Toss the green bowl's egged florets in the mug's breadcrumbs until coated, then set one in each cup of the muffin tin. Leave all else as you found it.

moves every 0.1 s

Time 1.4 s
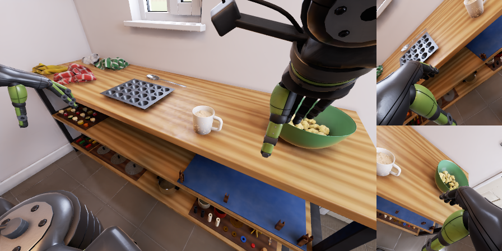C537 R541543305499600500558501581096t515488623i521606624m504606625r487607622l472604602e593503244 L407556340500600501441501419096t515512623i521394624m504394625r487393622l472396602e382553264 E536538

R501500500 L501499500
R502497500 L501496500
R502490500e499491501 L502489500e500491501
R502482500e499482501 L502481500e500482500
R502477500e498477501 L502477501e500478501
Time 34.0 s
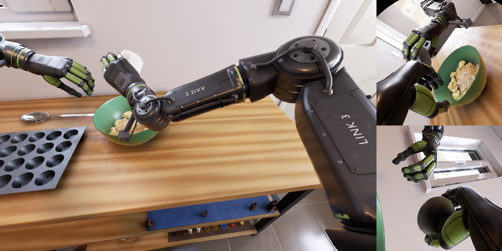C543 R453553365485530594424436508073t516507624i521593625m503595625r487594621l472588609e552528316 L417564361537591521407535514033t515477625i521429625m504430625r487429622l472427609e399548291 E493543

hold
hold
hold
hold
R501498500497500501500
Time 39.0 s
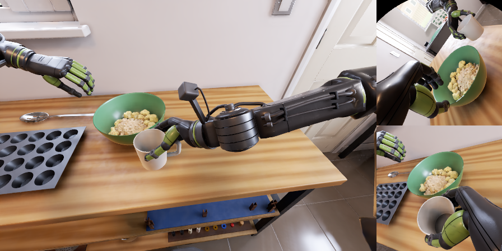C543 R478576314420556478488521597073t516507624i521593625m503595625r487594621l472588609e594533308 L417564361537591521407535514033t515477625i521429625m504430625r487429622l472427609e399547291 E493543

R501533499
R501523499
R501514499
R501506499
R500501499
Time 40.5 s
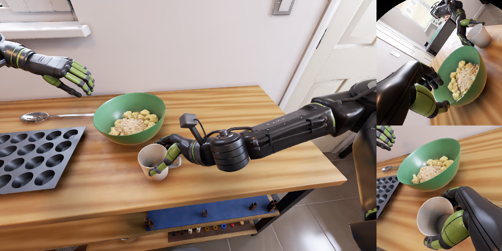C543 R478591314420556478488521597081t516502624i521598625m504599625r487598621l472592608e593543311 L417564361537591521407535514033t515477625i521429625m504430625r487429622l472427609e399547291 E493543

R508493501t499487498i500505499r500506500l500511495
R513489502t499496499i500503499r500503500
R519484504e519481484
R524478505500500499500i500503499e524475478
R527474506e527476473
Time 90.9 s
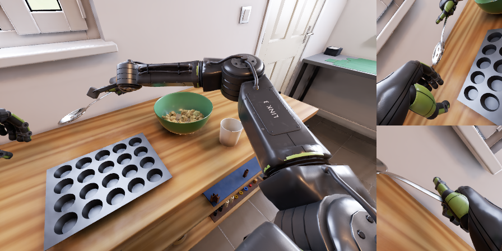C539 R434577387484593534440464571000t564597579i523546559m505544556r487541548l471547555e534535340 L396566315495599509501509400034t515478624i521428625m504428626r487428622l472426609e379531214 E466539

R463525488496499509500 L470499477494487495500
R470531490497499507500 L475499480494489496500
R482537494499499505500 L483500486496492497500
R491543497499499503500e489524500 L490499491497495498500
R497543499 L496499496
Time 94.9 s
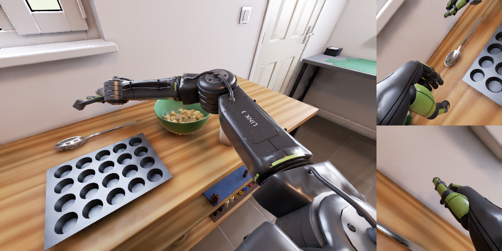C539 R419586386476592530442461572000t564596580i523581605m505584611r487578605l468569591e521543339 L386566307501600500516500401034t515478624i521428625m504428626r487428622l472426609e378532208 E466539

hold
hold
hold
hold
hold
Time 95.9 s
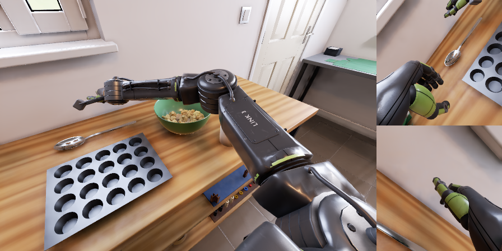C539 R419586386476592530442461572000t564596580i523581605m505584611r487578605l468569591e521543339 L386566307501600500516500401036t515478624i521427626m504428626r487429622l472426609e378532208 E466539

Lt500525501i502473501m501477501r502527477l505525489
Lt500528498i502473498m502472500r502530457l507534471
Lt500522496i502484497m502476498r503518453l505528457
Lt500512497i501492497r502506471l503512465
Lr500500489l500501479
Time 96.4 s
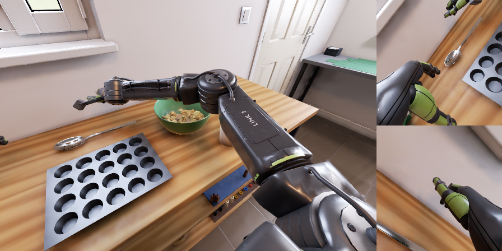C539 R419586386476592530442461572000t564596580i523581605m505584611r487578605l468569591e521543339 L386566307501600500516500401096t515511623i524396625m506395625r491461570l479462565e378532208 E466539

Lt500502500i500497499r500500498
Lr499499496l500499496
B500496501
Lr500500498 B499488503
Lr500500499 B498479505
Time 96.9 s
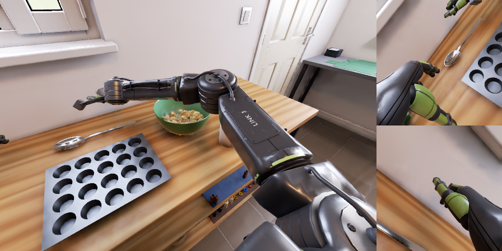C539 R420587386476592531442461572000t564596580i523581605m505584611r487578605l468569591e522543339 L386566307501600500516500401096t515512623i524394624m506394625r490460566l479461560e379532209 E466539

B497469508
B497460510
B497453512
B496447513
B496442515
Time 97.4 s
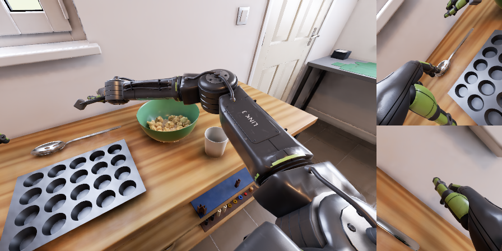C539 R420586386476592530442461572000t564596580i523581605m505584611r487578605l468569591e522543339 L386566307500600500516500401096t515512623i524394624m506394625r490460566l479461560e379531209 E466539

B495437516
B495435517
B495433517
B496433517
B496435517
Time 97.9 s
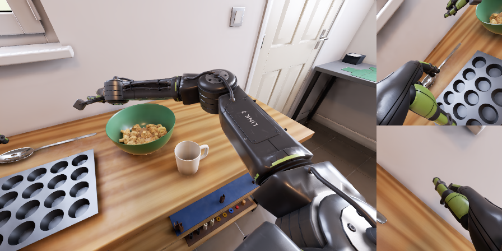C539 R419586386476592530442461572000t564596580i523581605m505584611r487578605l468569591e518543337 L386566307500600500516500401096t515512623i524394624m506394625r490460566l479461560e375532207 E466539

B495437516
B495442515
B496448513
B497454512
B497462510
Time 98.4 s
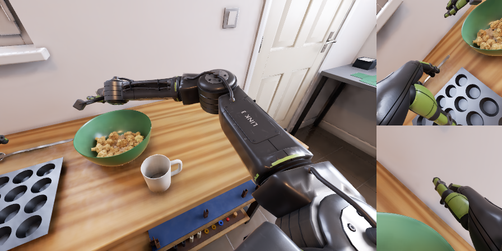C539 R419586386476592530442461572000t564596580i523581605m505584611r487578605l468569591e520543338 L385566307500600500516500401096t515512623i524394624m506394625r490460566l479461560e378532208 E466539

B498471508
B499479505
B499488503
hold
hold
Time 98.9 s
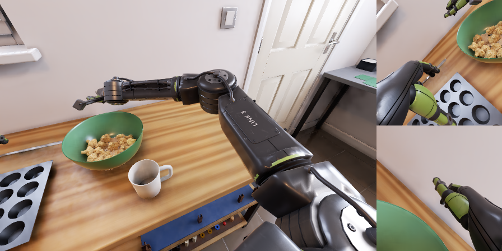C539 R419587386476592530442461572000t564596580i523581605m505584611r487578605l468569591e520543338 L385566307500600500516500401096t515512623i524394624m506394625r490460566l479461560e378532208 E466539

hold
hold
hold
hold
hold
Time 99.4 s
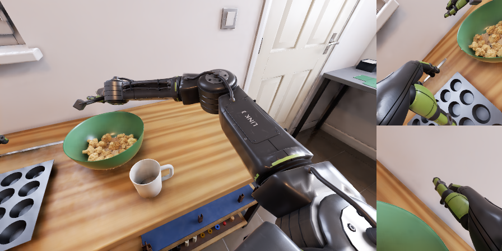C539 R419586386476592530442461572000t564596580i523581605m505584611r487578605l468569591e521543339 L386566307501600500516500401096t515512623i524394624m506394625r490460566l479461560e378532208 E466539

hold
hold
hold
hold
R504494499499499499500
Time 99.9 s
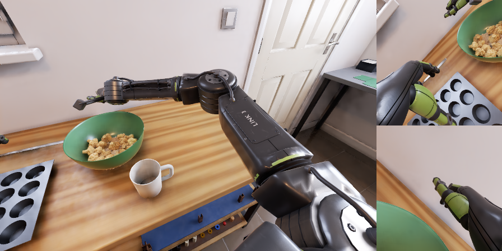C539 R419586386476592530442462572000t564596580i523581605m505584611r487578605l468569591e521543339 L386566307501600500516500401096t515512623i524394624m506394625r490460566l479461560e378532208 E466539

R506487497499498499500 Lt500495501i500508501m500507500
R510477495498496498500 Lt500489501i500517501m500513500
R514469493496494495500 Lt500488501m500513500
R519460492495492494500 Lt500487500i500513500m500513500
R520454490494491494500 Lt500488500i500513500m500512500
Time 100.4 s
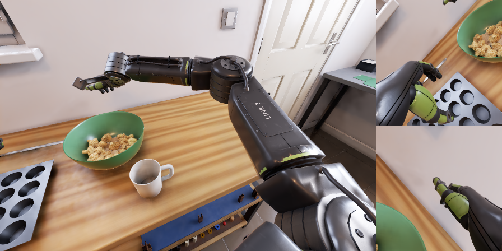C539 R426571383481596522432471567000t564596580i523581605m505584611r487578605l468569591e527535339 L386566307501600500516500401071t515497624i524413625m506410625r490460566l479461560e378532208 E466539

R521452490494491493500e511478496 L501498500t500488500i500513500m500512500
R521452490494490493500e509477494 Lt500487500i500513500m500512500
R521453490494490493500 Lt500488500i500512500m500512500
R521452490494490493500 Lt500490500i500511500m501512500
R521452490494491493500 Lt500490500i500504500m501511500
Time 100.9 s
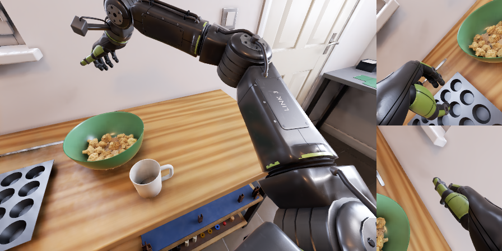C539 R438545377490599509418487555000t564596580i523581605m505584611r487578605l468569591e532524336 L385566307501600500516500401035t515480624i524432625m506429625r490460566l479461560e378532208 E466539

R520454490494491493500 Lt500491500i500503500m500505500
R519458491495492494500 L501498500t500497500m500503500
R516465492496493495500 Lt500496500
R511476494497495496500 Lt501495498i500503499m500504499l500500499
R507485497498497497500 Lt500498500i500501500m500501500l500501500
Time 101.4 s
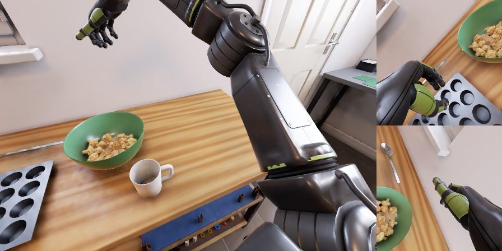C539 R446526373499600500411499545000t564596580i523581605m505584611r487578605l468569591e526516330 L385566307501600500516500401021t515471624i524435625m506435625r490460566l479461559e378531209 E466539

R504493499 Lt501493498i500503499m500503499r500500499l500500499
Lt500503501i500498501m500499501r500500501l500500501
Lt500501501i500499501
R502499500 L502498500r500500501
Lm500499500
hold
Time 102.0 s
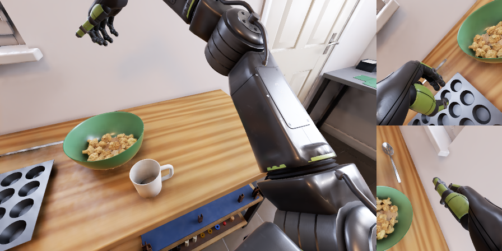C539 R446525373500600500410500544000t564596580i523581605m505584611r487578605l468569591e524515329 L386566307501600500516500401023t515472625i524434626m506434625r490460567l478461560e378531209 E466539

L501499500
hold
hold
L501498500
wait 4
L501499500500500501500
hold
hold
E502500
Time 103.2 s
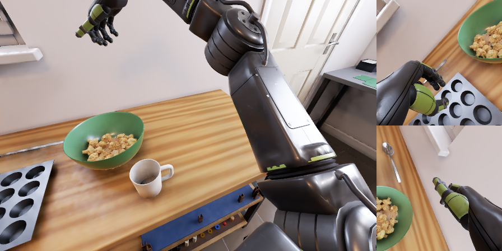C539 R446525373500600500410500544000t564596580i523581605m505584611r487578605l468569591e524515329 L385566307500600500516500401023t515472625i524434626m506434625r490460567l478461560e379531209 E466539

E517501
E546503
E580505
E609507
E625508
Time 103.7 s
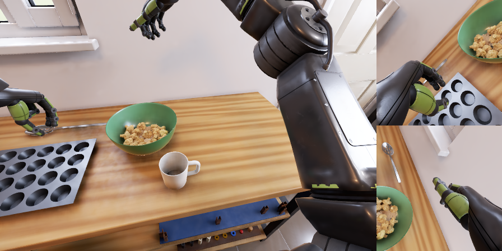C540 R489525383500600500427500568000t564596580i523581605m505584611r487578605l468569591e551514319 L412565337500600500488500401023t515472625i524434626m506434625r490460567l478461560e378531245 E482540

E626508
E610507
E581505
hold
hold
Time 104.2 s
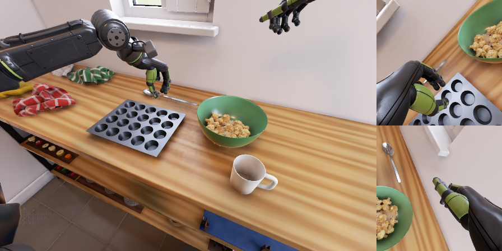C542 R570524368500600500472500596000t564596580i523581605m505584611r487578605l468569591e591513281 L481564369500600500438500421023t515472625i524434626m506434625r490460567l478461560e403530308 E514542

hold
hold
hold
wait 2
L502495498
L505492497500501499500
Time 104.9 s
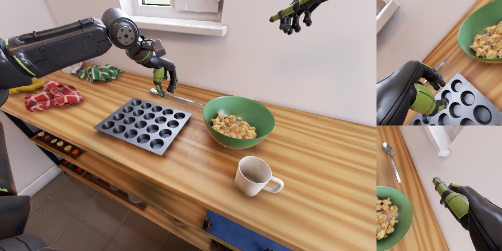C542 R573524366500600500475500597000t564596580i523581605m505584611r487578605l468569591e592513279 L484564369500600500436500423023t515472625i524434626m506434625r490460567l478461560e405530310 E515542

L514493496501502498500
L524498495501502497500
L536507493501503496500
L544515491502503495500
L547518490502504494500e521502513
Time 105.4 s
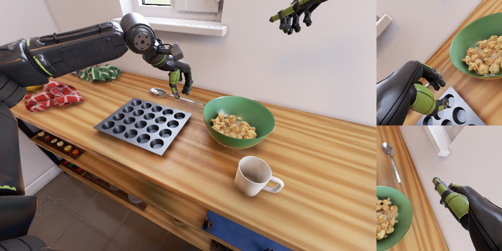C542 R573524366500600500475500597000t564596580i523581605m505584611r487578605l468569591e592513279 L497565367505600502433505426023t515472625i524434626m506434625r490460567l478461560e412530314 E515542

L547518490502504494500e521502512
L546519490502504494500e525506514
L547519491503504493500e526508514
L547519491503504493500
L544520491502504494500
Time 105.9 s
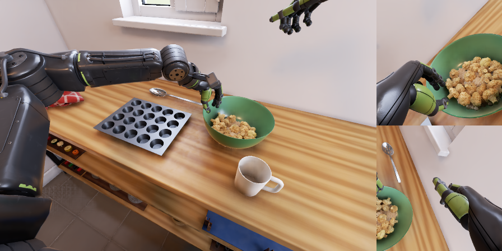C542 R573524366500600500475500597000t564596580i523581605m505584611r487578605l468569591e592513279 L526577362518598505429517432023t515472625i524434626m506434625r490460567l478461560e426533322 E515542

L539520492502503495500
L532519494502502496500
L520515496501502497500
L510510498e507504502
L503504499
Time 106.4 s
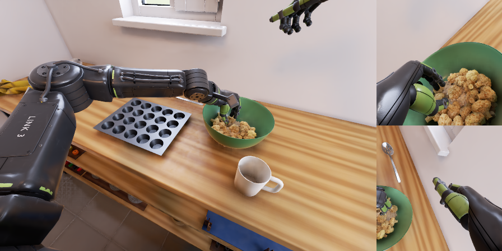C542 R573524366500600500475500597000t564596580i523581605m505584611r487578605l468569591e591513279 L541587360525597506427522435023t515472625i524434626m506434625r490460567l478461560e436539326 E515542

hold
L499499499
hold
hold
hold
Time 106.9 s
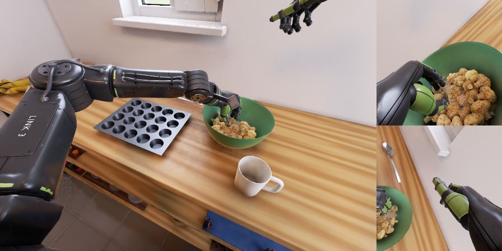C542 R573524366500600500475500597000t564596580i523581605m505584611r487578605l468569591e591513279 L541587360525597506427523435023t515472625i524434626m506434625r490460567l478461560e437539326 E515542

L499499499
L498499499
hold
hold
hold
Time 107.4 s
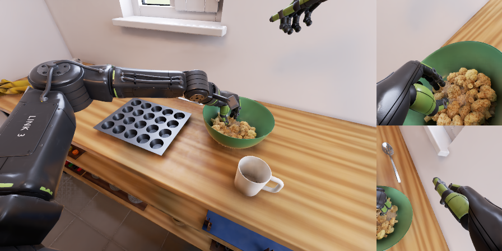C542 R573524366500600500475500597000t564596580i523581605m505584611r487578605l468569591e591513279 L541587360525597506427523435023t515472625i524434626m506434625r490460567l478461560e436539326 E515542

hold
hold
L508507500500500499500
L515516500
L513519500
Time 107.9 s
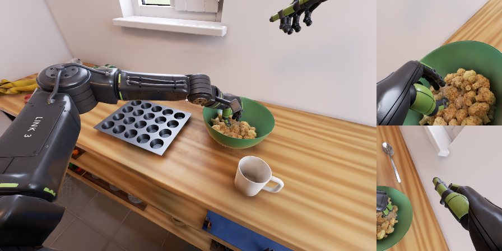C542 R573524366500600500475500597000t564596580i523581605m505584611r487578605l468569591e592513279 L544591360526597506427523435023t515472625i524434626m506434625r490460567l478461560e439541327 E515542

L507518500501500500500t500494500i500507500m500505500
L503512500
L501506499t500494500i500507500m500505500
L500502499t500494500i500507500m500505500
L500501499t500495500i500507500m500505500
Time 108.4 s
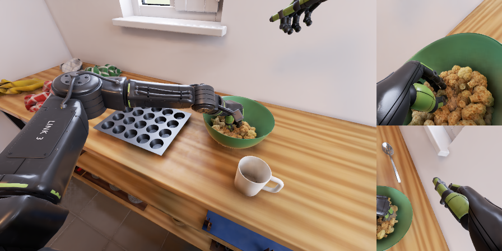C542 R573524366500600500475500597000t564596580i523581605m505584611r487578605l468569591e591513279 L547597360526596506427523435010t515466625i524442626m506439626r490460567l478461560e442545327 E515542

Lt500499499i500504499m500506499
Lt500495498i499504498m500502499r500500499l501500499
Lt501489496i499504498m500503498r500500497l501500498
Lt502484495i499505498m499503498l501500497
Lt502486496m499505497r500500497
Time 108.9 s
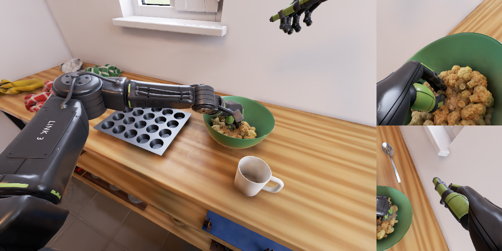C542 R573524366500600500475500597000t564596580i523581605m505584611r487578605l468569591e591513279 L547597360526596506427524435006t515463624i524445626m507441626r490460564l479461558e442545327 E515542

L499498499t501489497m499506497r500500497l501500497
L500496500i498505498m500508496r500500497
L500493500m500509496r500500497l500500498
L500490499i499503499r500500497l500500498
L498486499
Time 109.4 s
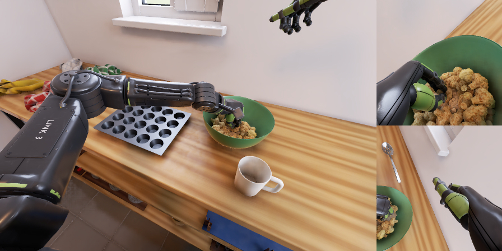C542 R573524366500600500475500597000t564596580i523581605m505584611r487578605l468569591e591513279 L547595360525596506427523435003t516461624i523447625m506440626r490460560l479461555e442544327 E515542

L493478499500499500500r500499497l500499498e494485497
L487469500500498501500
L479464500499498502500
L472462500499498502500t500491497i499502499m500509496r500499499l500499498
L466463501499497502500
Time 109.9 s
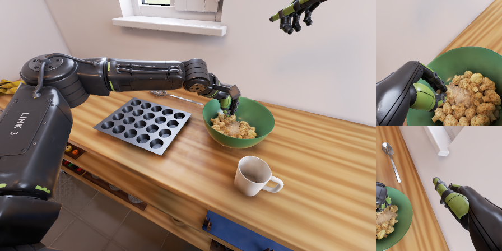C542 R573524366500600500475500597000t564596580i523581605m505584611r487578605l468569591e591513279 L538579361523597506429521433003t516461624i524448625m506440626r490459558l478459552e434534324 E515542

L463466501499497503500
L460474501499497503500r499499499l500499499e471488487
L456482501498497503500e469492486
L453491501498496503500e466499485
L451498501499496503500r500498499e465505484
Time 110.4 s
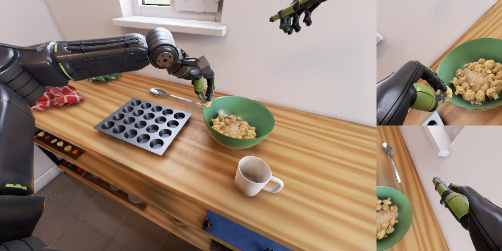C542 R573524366500600500475500597000t564596580i523581605m505584611r487578605l468569591e591513279 L514567362518598505433516428003t515461624i523447625m506440626r490458556l478458551e417530317 E515542

L449503501499497503500e465510483
L450505501498497503500e467511482
L450507501498497503500e468511480
L450510501499497503500e469512478
L450511501499497503500i500501500e471513477
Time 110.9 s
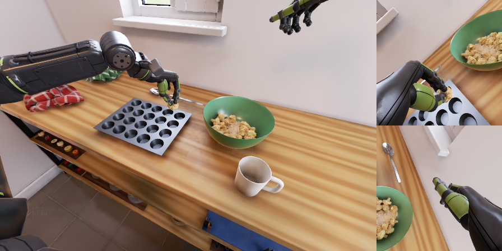C542 R573524366500600500475500597000t564596580i523581605m505584611r487578605l468569591e592513279 L486571363513599504437512424003t515461624i523447625m506440626r490457556l478458550e398536306 E515542

L451511502499497503500
L450511502499497503500
L451511501499496503500t499492497m499510495
L450511501499496503500
L451510501499497503500
